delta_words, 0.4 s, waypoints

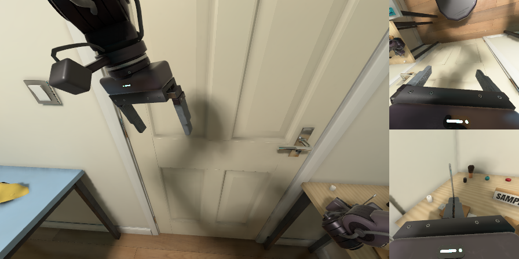R 610 505 252, 87 25 43, 44 0 -90, 2. L -70 145 240, 24 96 16, -93 18 32, 110. Base. Camera 551, 0 53 85, 100 0 0

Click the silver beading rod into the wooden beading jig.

R down 6 tipnear 1 tipleft 2 open 3 L right 3 away 2 tipaway 0 B500500500
